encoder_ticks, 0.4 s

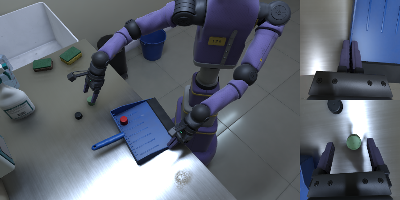R joints -18 57 31 87 -134 70 29, 276 -529 63, 33 -34 -88, -72 -69 0, 58. L joints 57 -15 -65 40 -134 44 -5, 444 -167 23, 37 -50 -78, -80 -60 0, 3. Torso joints 463. Camera 831 -200 843, -58 -7 -81, -12 99 0
1848,2702,2402,3034,523,2841,2377,58,2695,1882,1305,2500,527,2546,1992,3,463

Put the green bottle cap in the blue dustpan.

1879,2678,2340,2960,510,2763,2350,58,2695,1882,1305,2501,528,2547,1992,0,463
